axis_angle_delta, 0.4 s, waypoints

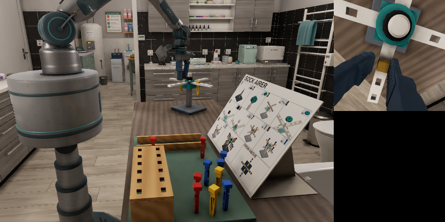R 652 81 184, -2 0 -100, -97 -26 1, 26. Base. Camera -20 -1060 413, 43 85 -31, 89 -46 -1

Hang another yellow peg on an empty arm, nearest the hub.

position: -0.8 -1.4 4.8; rotation: -0.02 -0.02 -1.00 1.2
